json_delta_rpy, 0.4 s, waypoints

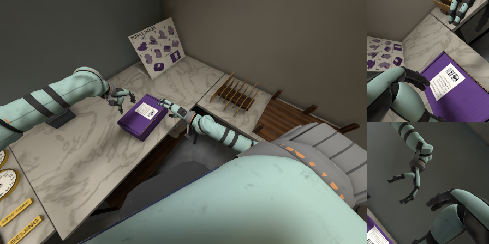R 424 -117 192, 73 44 -53, 41 34 85, 74, tips 12 -4 104, 18 83 105, 3 83 105. L 509 37 206, -9 13 -99, -61 77 16, 66, tips 13 0 104, 18 -79 106, 3 -79 105. Base. Head -26 57. Camera 73 -32 663, 46 -24 -86, -44 -90 2

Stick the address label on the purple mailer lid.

{"right": {"position": {"x": -1.8, "y": 0.0, "z": 0.5}, "thumb": {"thumb_x": 0.1, "thumb_y": 0.1, "thumb_z": 0.0}, "index": {"index_x": -0.1, "index_y": 0.1, "index_z": 0.0}, "middle": {"middle_x": 0.1, "middle_y": 0.2, "middle_z": 0.0}}, "left": {"position": {"x": -0.1, "y": -0.9, "z": 0.4}, "grip": 0.83, "thumb": {"thumb_x": 0.1, "thumb_y": 0.0, "thumb_z": 0.0}, "index": {"index_x": 0.0, "index_y": -0.2, "index_z": 0.0}, "middle": {"middle_x": 0.1, "middle_y": -0.2, "middle_z": 0.0}}, "head": {"pan": 0.1, "tilt": 0.0}}
